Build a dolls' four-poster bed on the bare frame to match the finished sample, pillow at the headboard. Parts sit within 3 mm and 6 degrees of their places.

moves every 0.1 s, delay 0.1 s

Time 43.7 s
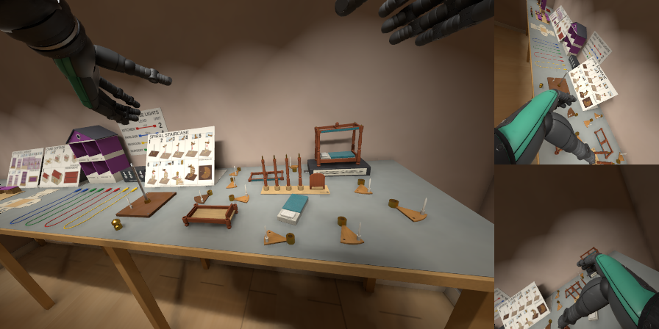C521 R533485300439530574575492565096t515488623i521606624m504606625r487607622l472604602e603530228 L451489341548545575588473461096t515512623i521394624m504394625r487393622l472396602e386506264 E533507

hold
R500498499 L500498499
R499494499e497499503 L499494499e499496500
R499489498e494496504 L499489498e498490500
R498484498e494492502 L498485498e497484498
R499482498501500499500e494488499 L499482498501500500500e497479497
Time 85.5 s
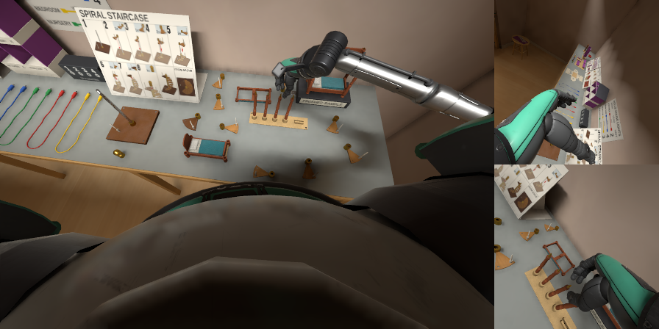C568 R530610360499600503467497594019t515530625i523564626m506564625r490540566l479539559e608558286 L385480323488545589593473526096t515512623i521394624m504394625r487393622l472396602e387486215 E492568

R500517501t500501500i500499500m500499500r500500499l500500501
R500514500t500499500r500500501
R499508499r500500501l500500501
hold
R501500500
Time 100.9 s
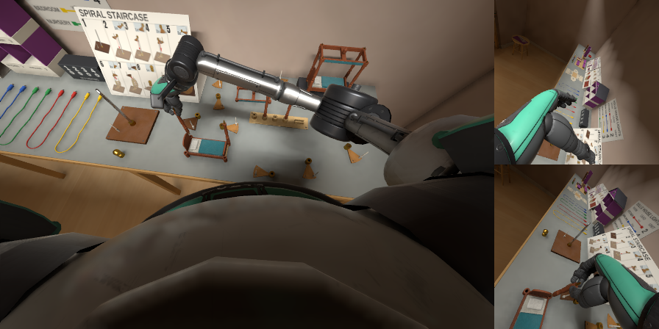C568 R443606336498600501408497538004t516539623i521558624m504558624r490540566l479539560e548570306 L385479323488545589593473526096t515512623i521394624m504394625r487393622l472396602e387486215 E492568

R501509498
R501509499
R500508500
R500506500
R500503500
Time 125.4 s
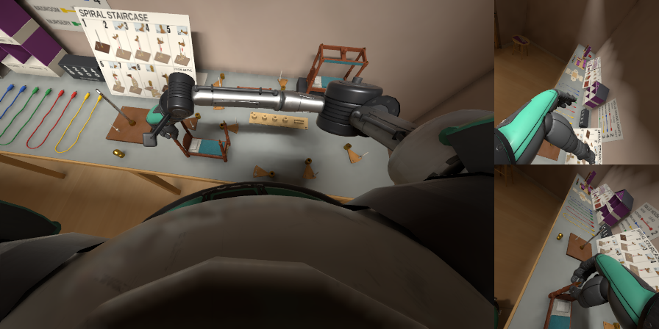C568 R441612317498600500408498539004t516540623i522559624m504558623r490540566l479539560e550568307 L385480323488545589593473526096t515512623i521394624m504394625r487393622l472396602e387486215 E492568

R500507500
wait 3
Rt500502499i500499499m500499499
Rt500501500i500499500m500499500
Rt500499500i500501500m500501500
Rt500498500i500502500m500502500
Rt500498500i500503500m500503500
Rt500497500i500503500m500503500
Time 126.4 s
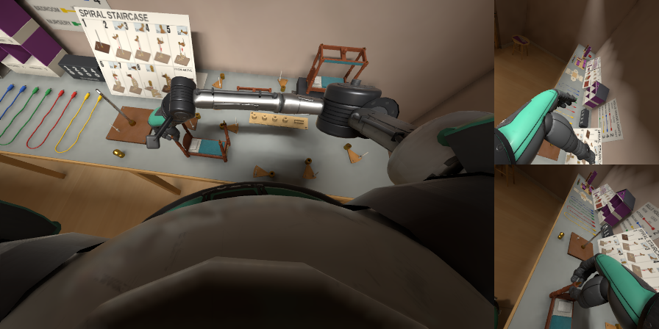C568 R441614317498600500408498538006t516538623i522560624m504559623r490540566l479539560e550569307 L385480323488545589593473526096t515512623i521394624m504394625r487393622l472396602e387486215 E492568

R500500500t500491501i500506501m501506501
Rt500491501i501505501
Rt499492501m502505501
Ri501501501
Ri501501501m501502501
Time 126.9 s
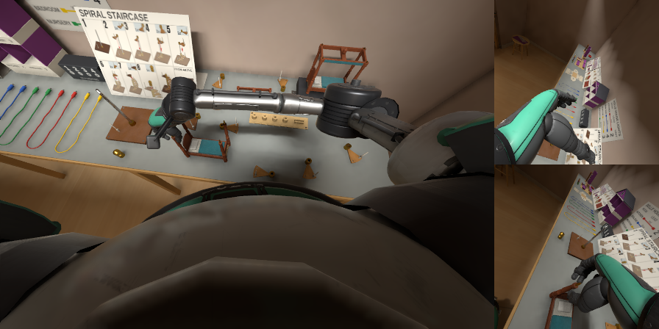C568 R441615317498600500408498538022t515529624i523567625m505566624r490540566l479539560e550569307 L385480323488545589593473526096t515512623i521394624m504394625r487393622l472396602e387486215 E492568

hold
R500495500t500499500
R500488500
R500482500
R500481500
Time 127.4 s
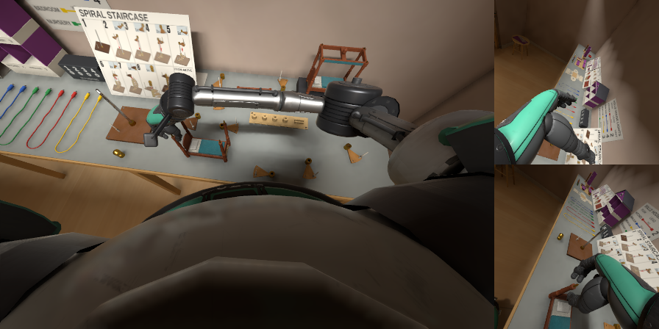C568 R441612317498600500408498538026t515526624i524568626m506568625r490540566l479539560e550568307 L385480323488545589593473526096t515512623i521394624m504394625r487393622l472396602e387486215 E492568

R500485500
R500492499
hold
hold
hold
R502490502502502502500
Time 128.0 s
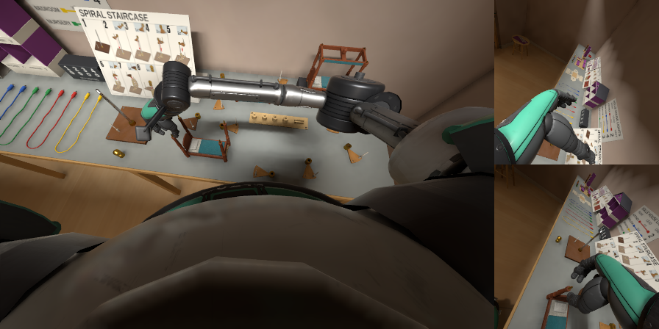C568 R441607317498600500408498538026t515526624i524568626m506568625r490540566l479539560e550566308 L385480323488545589593473526096t515512623i521394624m504394625r487393622l472396602e387486215 E492568

R506482505504503504500
R517483517507504505500
R528490530509505507500e535496501
R535496538509505508500
R537499540509505507500
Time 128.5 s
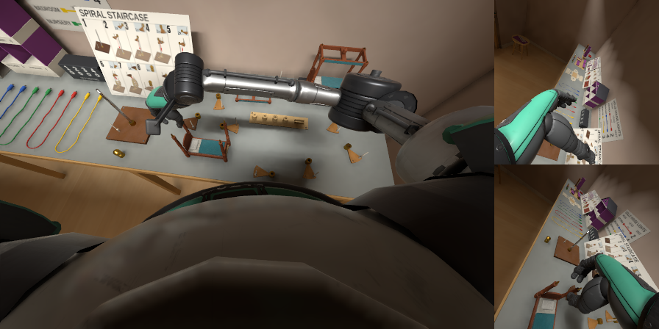C568 R447601324491599509411488543026t515526624i524568626m506568625r490540566l479539560e559565309 L385480323488545589593473526096t515512623i521394624m504394625r487393622l472396602e387486215 E492568

R537500539509505507500
R536500539508505507500
R535500540507504505500
R535501540506504504500
R536500541504505503500
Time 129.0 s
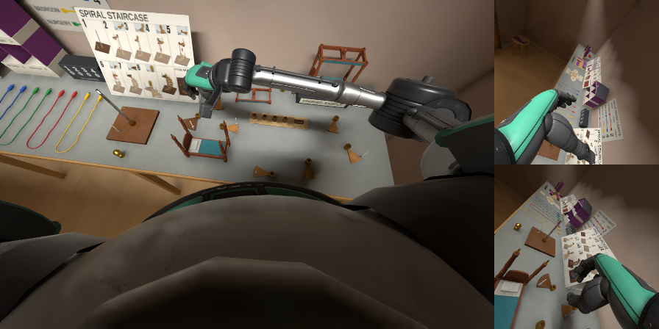C568 R466600346480595525417470547026t515526624i524568626m506568625r490540566l479539560e579565304 L385480323488545589593473526096t515512623i521394624m504394625r487393622l472396602e387486215 E492568

R536500541501505502500
R535499542500504501500e516483501
R535499541498504500500
R535499541496504498500
R535499541495504497500
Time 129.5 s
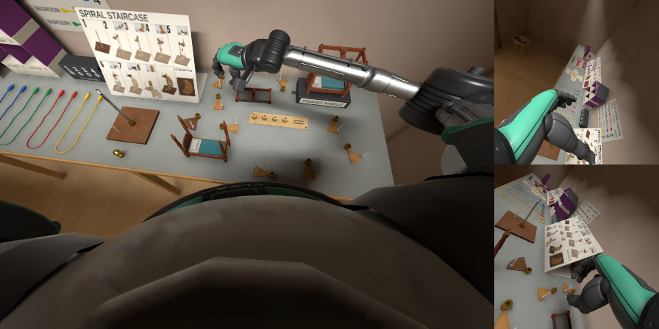C568 R484601368479594529422467553026t515526624i524568626m506568625r490540566l479539560e589558303 L385480323488545589593473526096t515512623i521394624m504394625r487393622l472396602e387486215 E492568

R534498542494503496500
R533500541493503496500
R530507538493504496500
R527517533492504495500
R519527524492504495500
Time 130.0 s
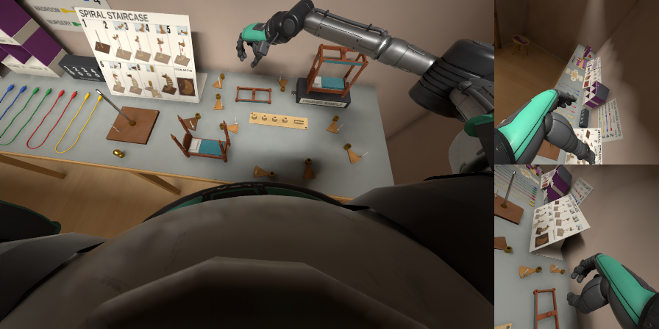C568 R502602389487597519424479561026t515526624i524568626m506568625r490540566l479539560e587551307 L385480323488545589593473526096t515512623i521394624m504394625r487393622l472396602e387486215 E492568

R512535515493503496500
R505540508494503496500
R502540503495503496500
R500539501496503496500
R500539500496503497500
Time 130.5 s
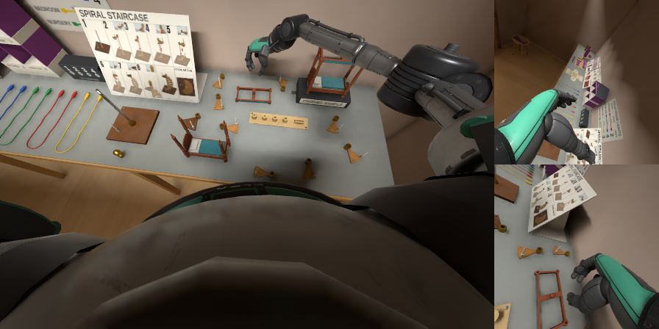C568 R508620396495600506426493567026t515526624i524568626m506568625r490540566l479539560e576556310 L385480323488545589593473526096t515512623i521394624m504394625r487393622l472396602e387486215 E492568

R499533500496502497500
R500526500497501498500
R500514501499501499500
hold
hold
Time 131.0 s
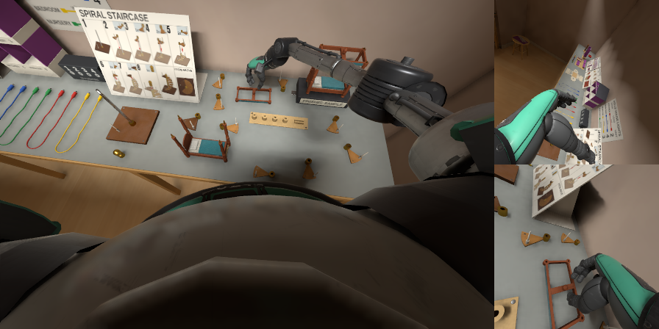C568 R508635396499600500428500570026t515526624i524568626m506568625r490540566l479539560e565561311 L385480323488545589593473526096t515512623i521394624m504394625r487393622l472396602e387486215 E492568

hold
R499506500t500504500i500495500m500495500
R498513500
R497517500499500500500t500502500i500498500m500498500
R498517501t500504499i500497499m500498499r500500499l500500499
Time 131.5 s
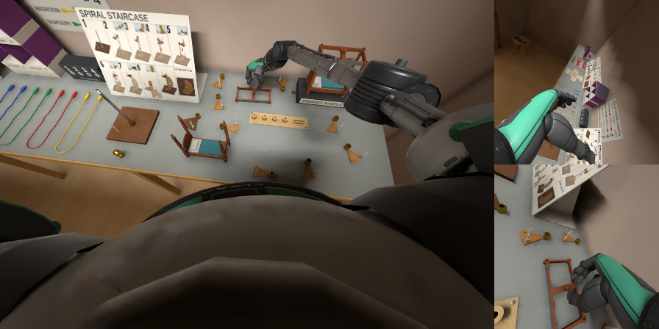C568 R508638396500600500428500570020t515529624i524564626m506564625r490540566l479539560e563562310 L385480323488545589593473526096t515512623i521394624m504394625r487393622l472396602e387486215 E492568

R499517500t500501500i500499500m500499500r500500501l500499500
R500515500t500501500i500498500m500499500r499500500l500500499
R500509500t500503499i500498499m500498499r500500498l500500498
Rt500500501i500501500m500499500r499500500l500501500
Ri500501500r500500501l500500501
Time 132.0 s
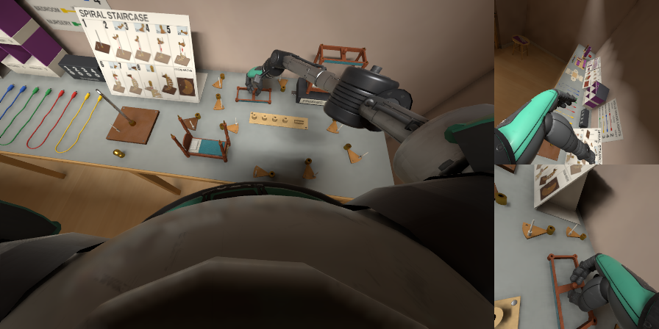C568 R507646396499600499428500570015t515531624i524561625m506563625r490540565l478539559e554564310 L385480323488545589593473526096t515512623i521394624m504394625r487393622l472396602e387486215 E492568

Rm500501501
Rt500502500i499499500m499498500
Rt501507499i499497499m499497499
Rt501507498i499497499
Rt501507498i499497499m499497499
Rt501507498i499497499m499497499
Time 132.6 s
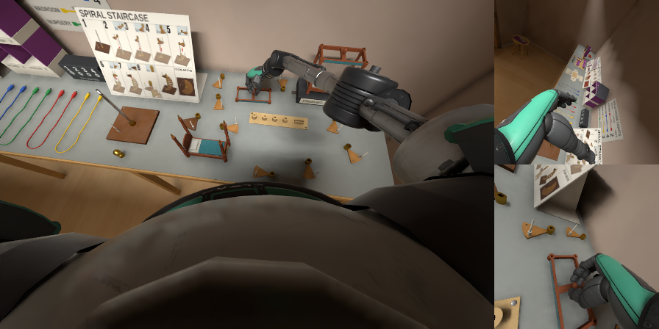C568 R507646396500600499428500570009t516536624i523560624m505560624r490540566l478539560e554564310 L385480323488545589593473526096t515512623i521394624m504394625r487393622l472396602e387486215 E492568

Rt500506498
Rt500507498i499497499m500497499
hold
hold
Rt500505498
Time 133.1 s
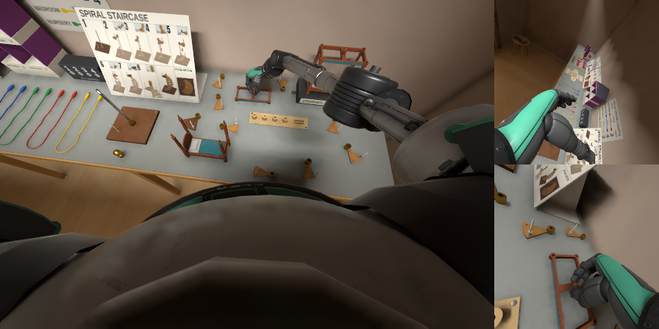C568 R507646396500600499428500570005t516539623i522560624m504558624r490540566l478539560e554564310 L385480323488545589593473526096t515512623i521394624m504394625r487393622l472396602e387486215 E492568

hold
hold
R500489500
R500476500e528491504
R501461500e535483506
R501453499500501500500
